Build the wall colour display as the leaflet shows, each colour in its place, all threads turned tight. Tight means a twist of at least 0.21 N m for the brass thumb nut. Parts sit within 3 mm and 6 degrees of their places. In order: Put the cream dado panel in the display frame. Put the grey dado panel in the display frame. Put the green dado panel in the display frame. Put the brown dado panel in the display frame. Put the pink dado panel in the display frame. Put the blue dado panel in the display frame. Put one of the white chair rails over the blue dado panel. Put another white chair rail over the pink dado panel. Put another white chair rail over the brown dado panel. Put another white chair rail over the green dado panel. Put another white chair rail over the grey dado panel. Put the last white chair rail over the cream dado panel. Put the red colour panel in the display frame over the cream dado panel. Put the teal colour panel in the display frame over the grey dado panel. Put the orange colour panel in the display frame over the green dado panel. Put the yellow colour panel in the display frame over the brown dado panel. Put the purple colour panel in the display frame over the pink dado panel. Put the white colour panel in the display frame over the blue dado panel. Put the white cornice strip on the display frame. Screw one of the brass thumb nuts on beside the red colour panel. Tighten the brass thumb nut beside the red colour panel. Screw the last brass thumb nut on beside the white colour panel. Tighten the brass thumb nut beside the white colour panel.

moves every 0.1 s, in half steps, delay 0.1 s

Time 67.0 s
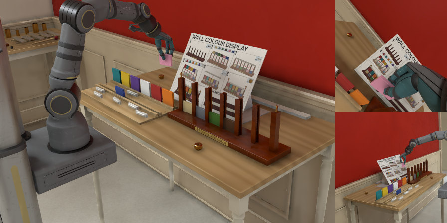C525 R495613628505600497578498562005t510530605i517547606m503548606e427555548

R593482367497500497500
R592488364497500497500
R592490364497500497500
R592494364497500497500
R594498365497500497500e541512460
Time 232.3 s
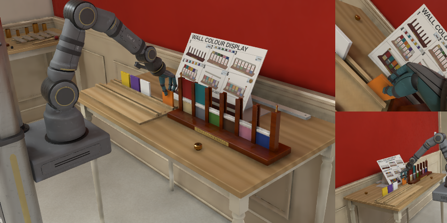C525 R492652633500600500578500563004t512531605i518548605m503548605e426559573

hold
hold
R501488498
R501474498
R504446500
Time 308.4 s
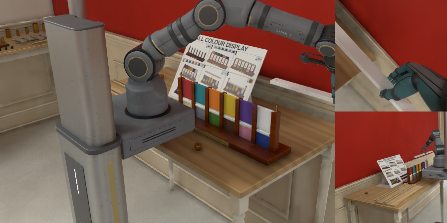C525 R616615513500600500578500563025t514521606i518559606m503559606e527553523

hold
B499502499
B497509499
B495519500
B494530500
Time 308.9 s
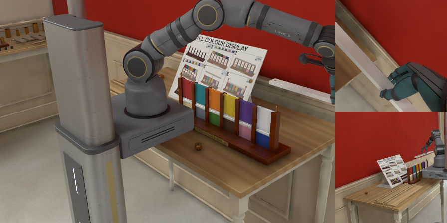C525 R614615514500600500578500562025t514521606i518559606m503559606e524553526

B492539500
B489547500
B487554500
B486561500
B486565500
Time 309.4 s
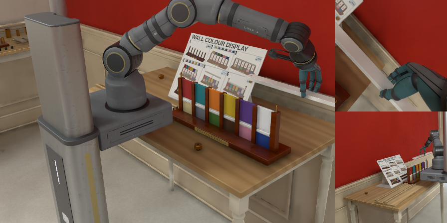C525 R596615528500600500578500562025t514521606i518559606m503559606e509553538

B485568500
B485569500
B485569500
B485567499
B486563499
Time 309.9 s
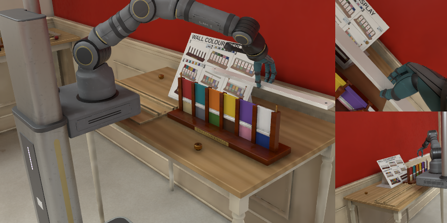C525 R567615551500600500578500562025t514521606i518559606m503559606e481553560

B487557500
B489550500
B490543500
B492534500
B495524500
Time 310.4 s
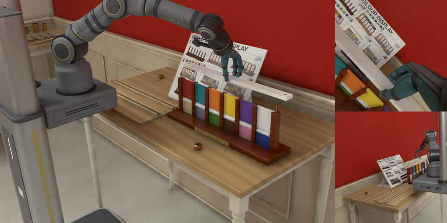C525 R545615569500600500578500562025t514521606i518559606m503559606e458553578

B497513500
hold
hold
hold
hold
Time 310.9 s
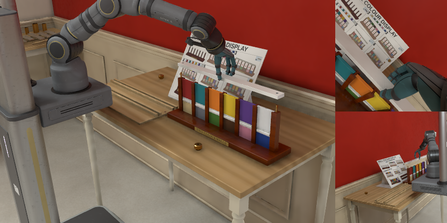C525 R542615571500600500578500562025t514521606i518559606m503559606e452553582

hold
R496502505
R493506508
R491512512498498499500
R491516512
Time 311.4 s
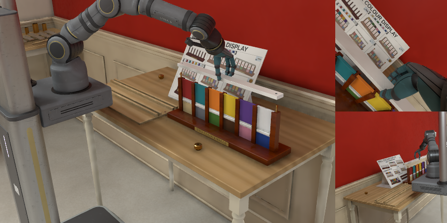C525 R541616572500600500578500562025t514521606i518559606m503559606e452552583

R494518509
R499516504499500502500
R499512502
hold
hold
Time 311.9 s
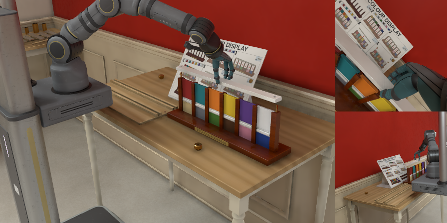C525 R540619573499600499578501563025t514521606i518559606m503559606e452552583

R500498500
hold
hold
R501500498
R503502497502498501500
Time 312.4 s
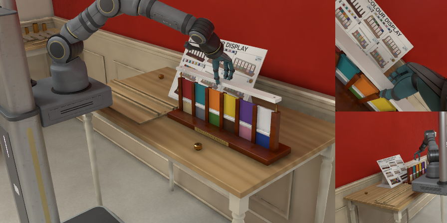C525 R540619573499600499578501563025t514521606i518559606m503559606e452552583

R504504495502496501500
R504506495504494501500
R501506496
R501508496
R501508498
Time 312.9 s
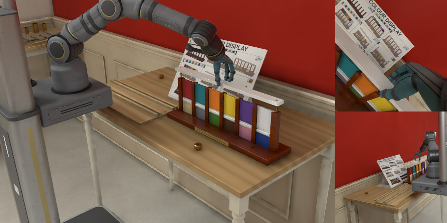C525 R541621572499600501576500565025t514521606i518559606m503559606e454555581

R500510500
R500510500
R499510502
R502510501
R501512503
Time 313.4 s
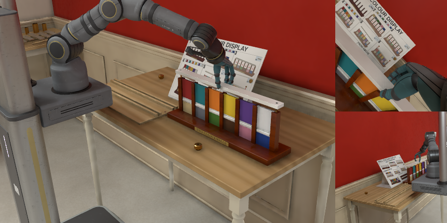C525 R541623572499600501576500565025t514521606i518559606m503559606e454556581

R502512501
R499510502
R500510500
R499510502
R500510500
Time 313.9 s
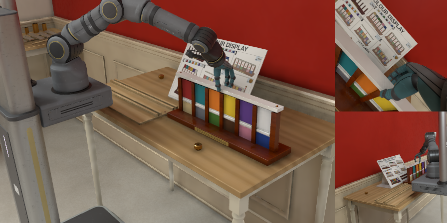C525 R541626572499600501576500565025t514521606i518559606m503559606e454556581

R499510502
hold
hold
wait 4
R501502503
hold
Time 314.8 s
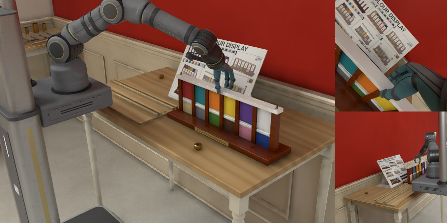C525 R541627572499600501576500565025t514521606i518559606m503559606e455557581

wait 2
Rt499502499i500497499m500497499
R499502502t501500500i500499500m500499500
Rt500499500i500501500m500501500
R499496502t500499500i500502500m500502500
R500486500t500499500i500503500m500503500
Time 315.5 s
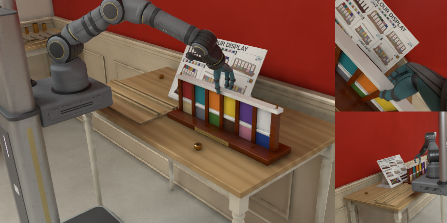C525 R541628572499600501576500565028t514519606i518560606m503559606e455557581

R499476504t500498500i500503500m500503500
R495470513500498500500t500493498i500506499m500507499
R488470532500496500500t499490498i500510499m500511499
R474474565500492500500t499487498i500513499m500515499
R462478597500490500500t499489499
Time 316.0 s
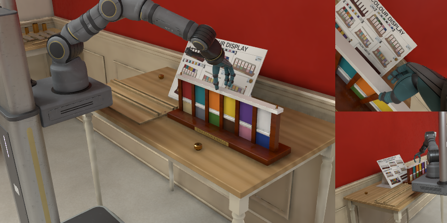C525 R540623575499600501575500566044t514512605i518568606m503569606e452552583

R447484625500484500500m501506500
R436490640500480500500m501500500
R430496651500476500500t500499500
R427498654500474500500
R425502653500472500500
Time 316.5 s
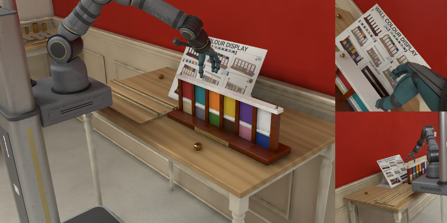C525 R527620603499600501566500575061t513503604i518576605m504576606e442539593

R423504652500472500500
R423508652501470503500
R423510652501468503500
R426514651500468500500
R428518652500468500500
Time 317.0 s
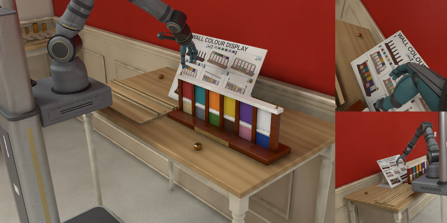C525 R512621633499600501550500587060t513503604i518576605m504576606e436535600

R432524652500468500500
R436528653500466500500
R440534653500466500500
R446540655500468500500
R454546656503470499500
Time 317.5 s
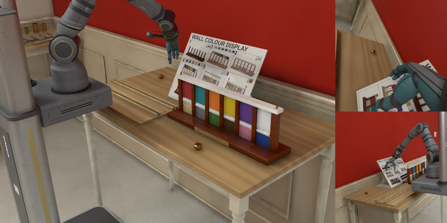C525 R497627666499600500526500596060t513503604i518576605m504576606e437536609

R460552656503470499500
R467558655503472499500
R474562655501474498500
R479568653501476498500
R483572648501478498500
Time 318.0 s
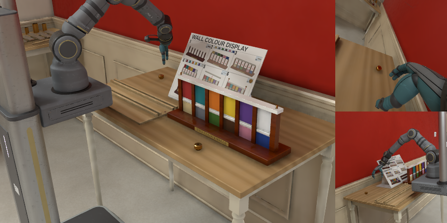C525 R489638700499600500504500600060t513503604i518576605m504576606e447549626

R488574629501482498500
R493570607503486499500
R496558569503490499500
R500544539
R503524514
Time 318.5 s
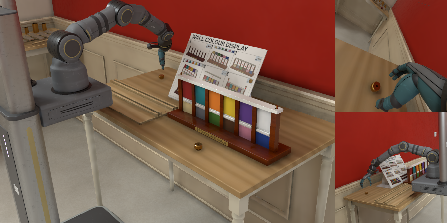C525 R485655728500600500490500600060t513503604i518576605m504576606e449576646

R502510505
hold
R503500499
hold
hold
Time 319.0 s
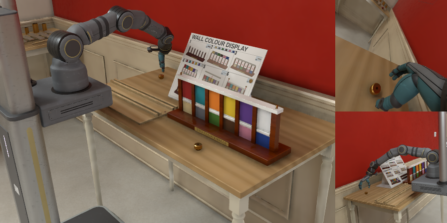C525 R486657730500600500490500599060t513503604i518576605m504576606e449578646

hold
hold
R501498498
R501498496
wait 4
Rt500499501i500502501m500501500
Rt500495500i501506500m500504500
Rt500490500i502509500m501509500
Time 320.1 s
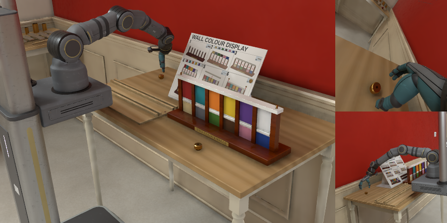C525 R486657729500600500490500600062t513502605i518578606m504576606e449578646

Rt500489499i502510499m501512500
Rt500491499i501507499m501510500
hold
hold
hold
R496502499t500507501i500496501m500498500
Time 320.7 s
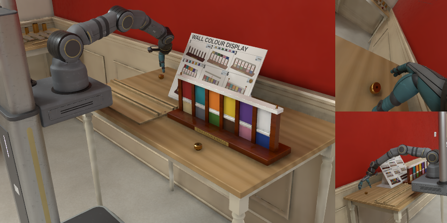C525 R486657729500600500490500600081t513490603i520589604m505589606e449578646

R494508498t500512502i500490501m500492500
R491520496t500515501i500487501m500489500
R489532496t500512500i500489500m501489500
R489542496t500510500i500490500m501489500
R493544497t500505500i500490500m500489500
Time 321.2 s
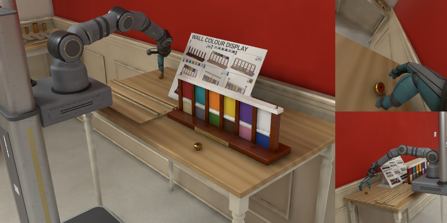C525 R484661729500600500490500599058t513505605i520575606m505578606e449578646

R496534499t500506500i500497500m500489500
R499524497t500505500i500496500m500495500
R501512498t500501500i500499500m500500499
Rt500505499i500495499m500498499
Rt500499500i500499500m500499500
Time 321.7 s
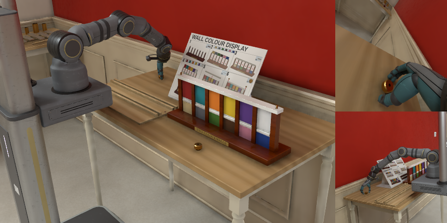C525 R483667729500600500490500599043t513512605i520567606m505568605e450582646

Rt500504500i500498500m500496500
Rt500499500i500501500m500499500
R500498500498498499500t500502500i500497500m500498500
Rt500505500i500495500m500495500
R500498500t500505500
Ri500495500m500495500
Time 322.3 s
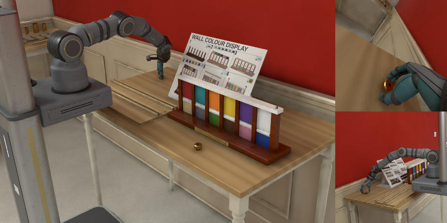C525 R483667729500600499489501599032t513517605i520561606m505562605e449583647

Rt500504500i500494500m500495500
Rt500504500i500494500m500495500
Rt500504500i500494500m500495500
Rt500505500m500495500
Rt499500500i500499500m500495500
Rt500504499i500497499m500499499
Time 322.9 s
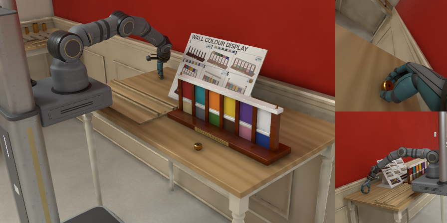C525 R483667729500600499489501599022t513521605i520555606m505555606e449583647

R501498498t500508497i500495498m500498498
R501488498t501512497i499494498m500497498
R500474494t501509498i499496499m500497499
R502456477500496500500i499495499
R507442455500494500500
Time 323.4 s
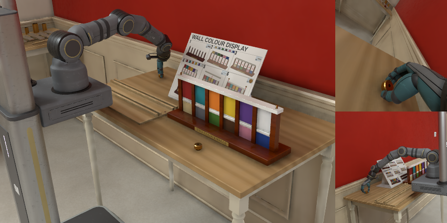C525 R483665728500600499489501599021t513521604i520555606m506555605e449581647

R514430422500488500500t501509498i499494498e514412448
R516424393500484500500t501510498m500496499e516404427
R519422370499478502500t502511497i499493498m500495498e513406413
R519424359499476502500e510416407
R522426356499472502500e503426409
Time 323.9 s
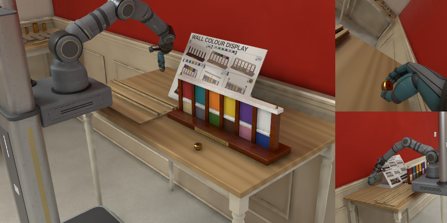C525 R486650709501600500478500598020t513522604i520555605m506554605e452563634

R523430352499470502500e497438413
R526432351499468502500e493448420
R526434351499468502500
R528434352499468502500
R530438353499468502500
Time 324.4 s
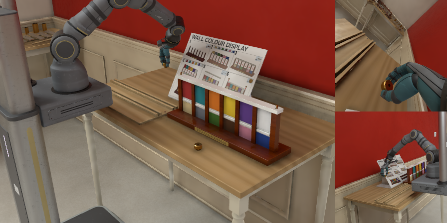C525 R491635677501600500457500590020t513522604i520555605m506554605e451549615

R532440352499468502500
R535442350499468502500
R537442351499470502500
R537446351497472501500
R536454353497476501500
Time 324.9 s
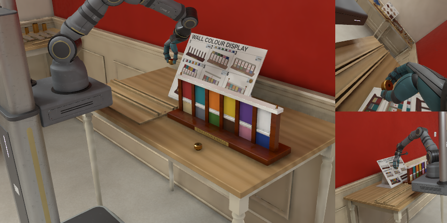C525 R499621642501600501436500577020t513522604i520555605m506554605e449545601

R535464361497480501500
R529478382499484502500
R523490408499488502500
R514504441
R508514469
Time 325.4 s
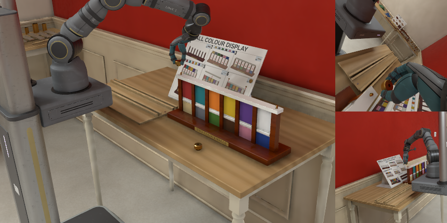C525 R505616619500600501428500569020t513522604i520555605m506554605e451547595

hold
hold
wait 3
R501500503
hold
hold
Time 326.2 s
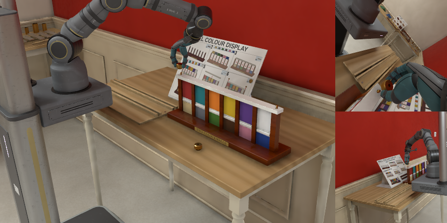C525 R505618617500600500428500569020t513522604i520555605m506554605e452549594

R499500502
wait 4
R503502499
R503504499
R503508497
R501508496
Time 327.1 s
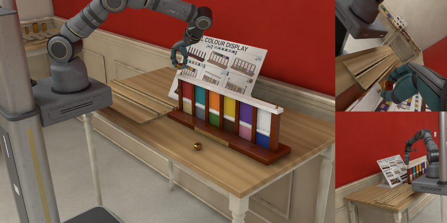C525 R505619617500600500428500569020t513522604i520555605m506554605e453549594

R501508496
R503508497500498500500
R503510497
R503510499
R500510500
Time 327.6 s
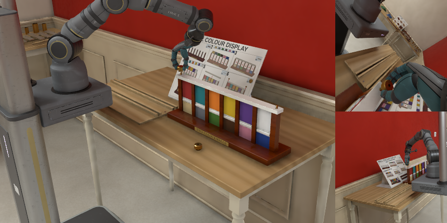C525 R506621616500600500427500569020t513522604i520555605m506554605e453550593

R500508500
R500510500
R500510500
hold
R499502502
